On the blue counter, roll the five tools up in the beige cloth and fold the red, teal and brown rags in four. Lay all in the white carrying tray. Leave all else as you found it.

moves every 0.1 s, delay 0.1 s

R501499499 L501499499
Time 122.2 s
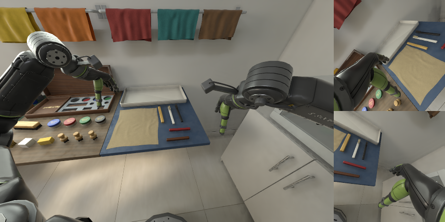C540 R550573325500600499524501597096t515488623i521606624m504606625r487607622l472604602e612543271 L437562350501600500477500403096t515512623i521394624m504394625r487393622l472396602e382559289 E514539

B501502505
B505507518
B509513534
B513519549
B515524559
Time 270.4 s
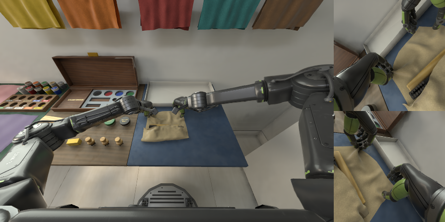C549 R517625355500600507453494588043t515518625i521576625m504576625r487576622l472578609e590541304 L472627353501600503472503404000t516456622i521443625m504446623r488447622l473445609e398582290 E500549

R498507500
R497507500
R498507500
R499506500
Rt500501500
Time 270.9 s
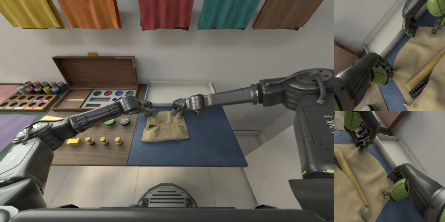C549 R516629356500600507453494588044t515517625i521576625m504576625r487576622l472578609e589544305 L472627353501600503472503404000t516456622i521443625m504446623r488447622l473445609e398582290 E500549

hold
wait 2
Rt501502500
Rr500494500l500494500
Rt501507499i500498500m500498499
Rt501513498i499494499m500496499
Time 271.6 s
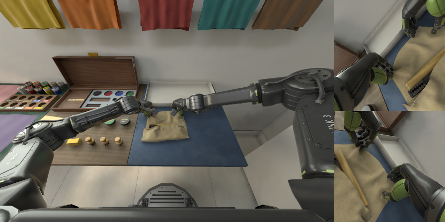C549 R515629356500600506453494588044t515517624i521576625m504576625r487573622l472575609e589544306 L472627353501600503472503404000t516456622i521443625m504446623r488447622l473445609e398582291 E500549

Rt502519497i499492499m501495499
Rt501516497i500492499m501495499r500498500l501498500
Rt501510498i500494499m500496499r500497500l501497500
Rt499487503i500504501m500501501r500502500l500502500
R500500499t499482504
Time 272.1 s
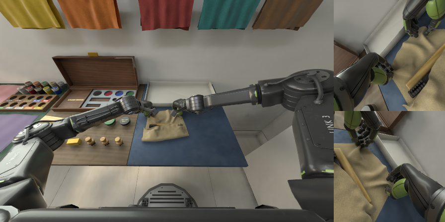C549 R516630356500600507453494588016t516536621i521565624m504569624r487568622l473570609e589545305 L472627353501600503472503404000t516456622i521443625m504446623r488447622l473445609e398582290 E500549

Rt499480503
Rt499484502
Rt499486501
Rt500494501i500499500m500498500r500497500l500497500
Rt500501500m499500500r500495500l500495500
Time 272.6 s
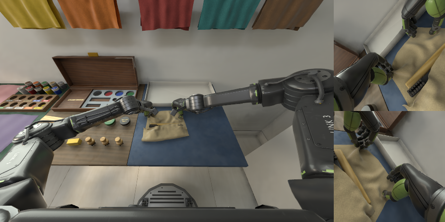C549 R515629356500600507453494588037t514520624i521571625m504571625r487572622l472574609e589545305 L472627353501600503472503404000t516456622i521443625m504446623r488447622l473445609e398582290 E500549

Rt501510499i500497500m500499500
Rt502516497i500494499m500498499
Rt502518496i500493498m500496499r500499500
Rt501514497i500493499m500495499r500498500l501498500
Rr500497500l501497500
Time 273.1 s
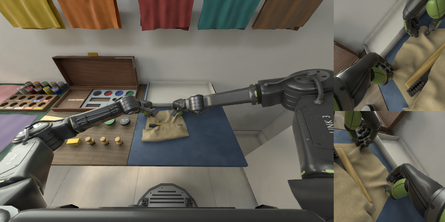C549 R515630356500600507453494588015t516536621i521564624m504568624r487567622l472569609e589545305 L472627353501600503472503404000t516456622i521443625m504446623r488447622l473445609e398582290 E500549

Rt500504500i500497500m500497500r500497500l500497500
Rt500501501i500498500m500497500r500496500l500496500
Rt500497502i500500501r500496500l500496500
Rt500496502
Rt500502499i500497499m500497500r500497500l500497500
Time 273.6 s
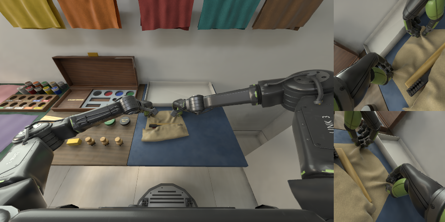C549 R515630356500600507453494588007t516540621i521560624m504563624r487561622l472563609e589545305 L472627353501600503472503404000t516456622i521443625m504446623r488447622l473445609e398582290 E500549

Rt500504499i500496499r500497500
Rt500502499i500497499l500498500
Rt500499501i500500501
Rt499496502i500502501m500500501r500499500l500499500
Rt499495502l500499500
Rt499495502r500498500l500498500
Rt499495502
Ri500501501
Rt500500501i500498500m500498500
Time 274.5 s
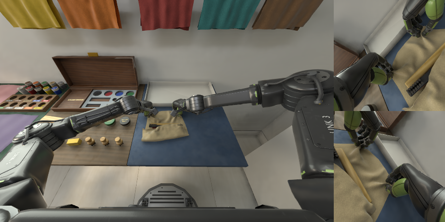C549 R515629356500600507453494588005t516540622i521559625m504560625r487556622l472558609e589545305 L472627353501600503472503404000t516456622i521443625m504446623r488447622l473445609e398582290 E500549

Rt501506498i500495499m500497499l500499500
Rt501510496i500492497m500495498r500499500
Rt501509497i500494498m500496499r500498500l500498500
Rt500506498i500495499
Rt500507498
Rt501509497i500494499m500498500r500499500l500499500
Ri500493498r500499500
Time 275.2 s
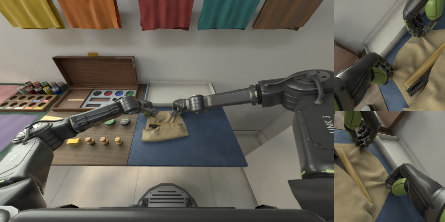C549 R515629356500600507453494588000t516543622i521556625m504555624r487554622l472556609e589545305 L472627353501600503472503404000t516456622i521443625m504446623r488447622l473445609e398582290 E500549

Rt501510496m500497499r500498500l500498500
Ri499493497
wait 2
R500498499 L499500497
R501495498 L499497497500500500500
R501491497501501500500 L500493497501501500500
R501488496 L500490496502501500500
R501487495501501500500 L500488495
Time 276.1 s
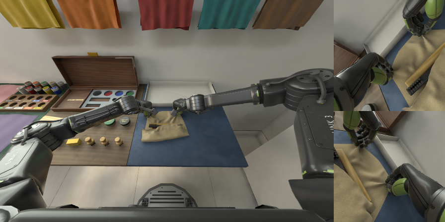C549 R516628355500600507454494588000t515544622i521556624m504554624r487552622l472554609e590544304 L472626352501600503472503404000t516456622i521443625m504446623r488447622l473445609e397582289 E500549

R500488495501501500500 L499488495502501500500
R500489494501501500500 L499489495
R501488493502501500500 L499489494502501501500
R501488491502502500500 L499489493502501501500
R501488490 L499489491502501500500
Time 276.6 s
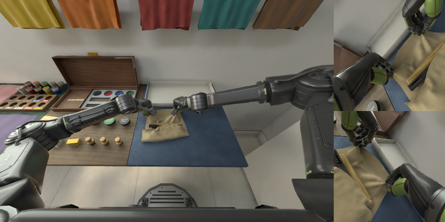C549 R516622352500600510455491589000t515544622i521556624m504554624r487552622l472554609e592541303 L471621350500600506470506405000t516456622i521443625m504446623r488447622l473445609e395580289 E500549

R501489489501501500500 L498489490502501500500
R501490488502501500500 L498489490503500500500
R501491487502501500500e503495497 L499490490503500500500
R501491487502501500500e503494497 L499491489502500500500
R501492485501501500500 L499491489502500500500
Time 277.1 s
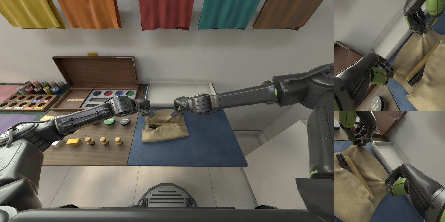C549 R516616347500599513458488590000t515544622i521556624m504554624r487552622l472554609e594539301 L471615345500599511469511406000t516456622i521443625m504446623r488447622l473445609e392579287 E500549

R501492485501501500500 L500491489502500500500
R500492486501501500500 L500492489502500500500
R500492487502501500500 L499492489502500500500e496495498
R500493488 L500492490502500500500
R501493489502500500500 L501492491502500500500
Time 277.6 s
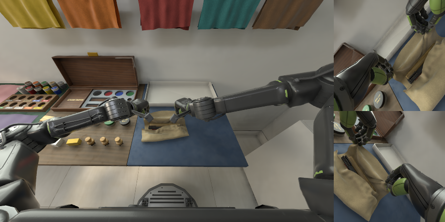C549 R516612340500599516460486590000t515544622i521556624m504554624r487552622l472554609e596537300 L470611340500599515469514406000t516456622i521443625m504446623r488447622l473445609e390577285 E500549

R501492489502501500500 L500492491502500500500
R500492490502501500500 L500492491502500500500
R500493491502500500500 L500492492502500500500
R500494491502500500500 L500493493502500500500
R500495493 L501494494
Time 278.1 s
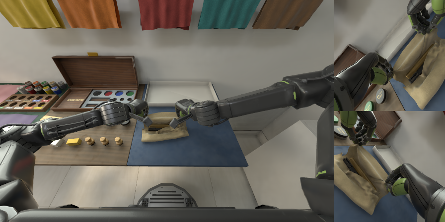C549 R517608335500598519460482590000t515544622i521556624m504554624r487552622l472554609e597536299 L470607336500598519469518407000t516456622i521443625m504446623r488447622l473445609e388576284 E500549

R500496495501501500500 L501496496501500500500
R500497497 L500497497
hold
L500499499
hold
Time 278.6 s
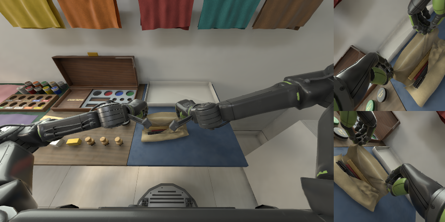C549 R516607333500598521461481590000t515544622i521556624m504554624r487552622l472554609e597535299 L470606334500598521469520407000t516456622i521443625m504446623r488447622l473445609e388576284 E500549

hold
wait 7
R501499500 L501499500 B499500500
R501499502 L501499503 B497500500
R501499505 L501499505 B495501500
R500499506 L500498506 B492501499
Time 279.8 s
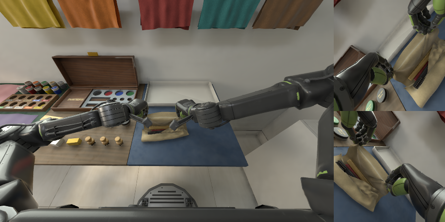C549 R517607334500598521461481590000t515544622i521556624m504554624r487552622l472554609e597535298 L470606335500598520469520407000t516456622i521443625m504446623r488447622l473445609e388576284 E500549

R500499508 L500499508 B490501499
R501498510 L501499509 B489501499
R501498512 L501499511 B488501499
R501499514 L501499514 B486501499
R501499514 L501499514 B486502500
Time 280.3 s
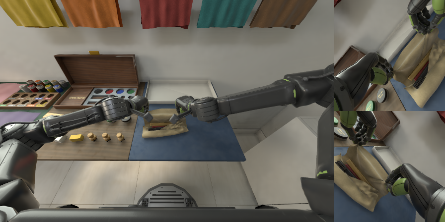C549 R517607340500598521461481590000t515544622i521556624m504554624r487552622l472554609e597535299 L470606341500598520469519407000t516456622i521443625m504446623r488447622l473445609e390576286 E500549

R501499514e499497501 L501499514 B485502499
R501499515500499500500e498497501 L500499515 B484502499
R501498515e498499501 L501499514 B484501499
R502499515e499499501 L502499514 B485501499
R502499514 L502499514 B486501499
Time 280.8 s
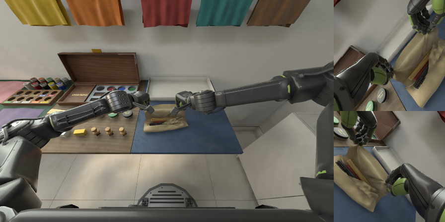C549 R517607348500598520460481590000t515544622i521556624m504554624r487552622l472554609e596535300 L471606349500598520469519407000t516456622i521443625m504446623r488447622l473445609e392576289 E500549

R501498513 L501499513501499500500 B487502499
R500499512 L500500512 B487502499
R500499510 L500499509 B489501499
R501499508 L500498508 B490501500
R501499506501500501500 L502499507 B492501500
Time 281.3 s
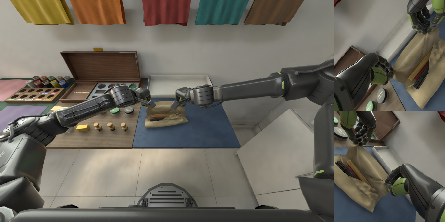C549 R518607355500598521461481590000t515544622i521556624m504554624r487552622l472554609e595535301 L471606356500598521470520407000t516456622i521443625m504446623r488447622l473445609e395576291 E500549

R501499505 L501499505 B495500500
L500499502 B497500499
hold
hold
hold
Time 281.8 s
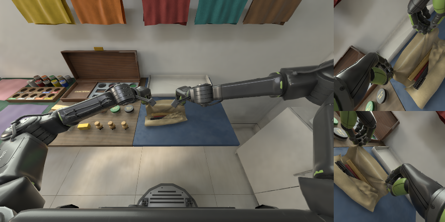C549 R518607357499598521461480590000t515544622i521556624m504554624r487552622l472554609e594535300 L472606358500598521470520407000t516456622i521443625m504446623r488447622l473445609e395576291 E500549

hold
hold
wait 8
Re505514500
Re508527500
Re509531499
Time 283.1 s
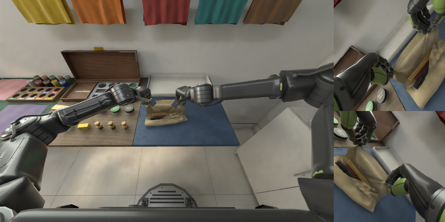C549 R518607357500598521461480590000t515544622i521556624m504554624r487552622l472554609e596537300 L472606358500598521470520407000t516456622i521443625m504446623r488447622l473445609e396576291 E500549

Re508532498
R500499499e507532498
Re505531497
Re503529497
Re502531496
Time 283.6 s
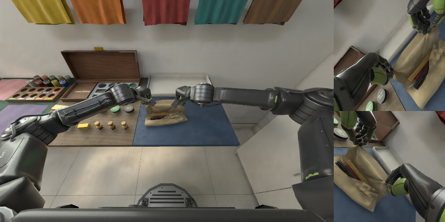C549 R518607357500598521461481590000t515544622i521556624m504554624r487552622l472554609e599554299 L471606358500598521470520407000t516456622i521443625m504446623r488447622l473445609e395576291 E500549

Re499532496
Re498523497
R500499500
hold
hold
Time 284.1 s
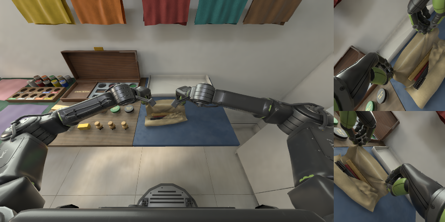C549 R518607357500598521461481590000t515544622i521556624m504554624r487552622l472554609e599567297 L471606358500598521470520407000t516456622i521443625m504446623r488447622l473445609e395576291 E500549

hold
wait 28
R500499495 L500499496
R500500492 L500500492
R499500490499501500500 L500500489501500500500
R499501489 L500500487
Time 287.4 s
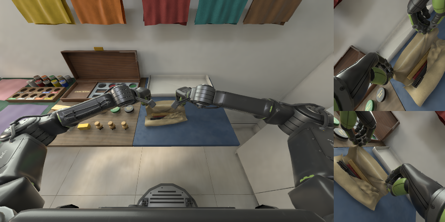C549 R518608355500598521461481590000t515544622i521556624m504554624r487552622l472554609e600567297 L471606356500598521470520407000t516456622i521443625m504446623r488447622l473445609e395576291 E500549

R499501488499501501500 L500501487
R500502487 L500501487501500500500
R500503487499501500500 L500502486
R500504487 L500504486
R500506486499500500500 L500506486
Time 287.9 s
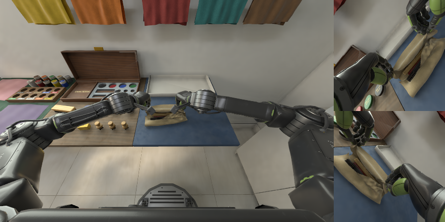C549 R517609349499598519463482591000t515544622i521556624m504554624r487552622l472554609e601568296 L471608349500597523470522407000t516456622i521443625m504446623r488447622l473445609e393578288 E500549

R501508487499501500500 L500507486501500500500
R500509488499501500500 L500508486
R500509489 L501509487
R500509490499501500500 L501509489501500500500
R500510491 L500510490
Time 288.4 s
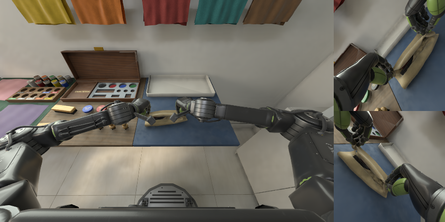C549 R518614343500598518464483592000t515544622i521556624m504554624r487552622l472554609e602571295 L472613343500597524470523407000t516456622i521442625m504446623r488447622l473445609e391581285 E500549

R500511492499501500500 L500510490501500500500
R500511493 L500511491
R500511494 L500510492
R500510496499500500500 L500508493501500500500e498502497
R500509497 L500507494
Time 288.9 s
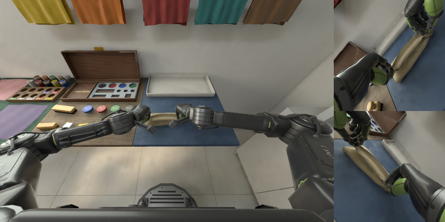C549 R517620339500599516465485592000t515544622i521556624m504554624r487552622l472554609e602574294 L471619338500597525470524408000t516456622i521442625m504446623r488447622l473445609e390584282 E500549

R500509498499500500500 L501505496
R500507498499500500500 L501503497
R501506498 L500503497
hold
hold
